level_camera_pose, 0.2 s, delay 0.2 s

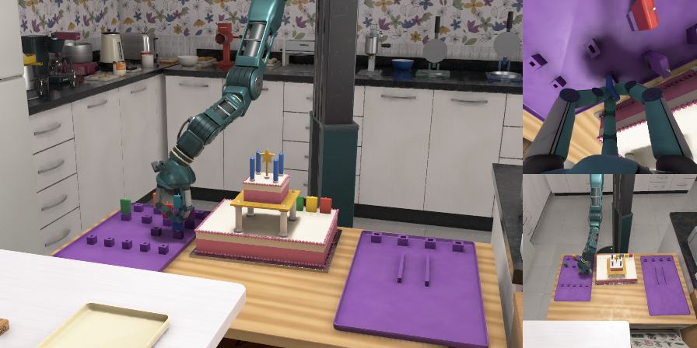R -212 591 1538, 0 100 0, 97 0 23, 4, tips 0 -7 148, 15 8 151, -6 4 148. Base. Camera 653, 0 29 96, 100 -1 0
R447648635500600500597500523004t500500500i500500500m500500500 B500500500

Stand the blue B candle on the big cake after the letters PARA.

R449638635500600500597500523019t500518489i467481474m524486479
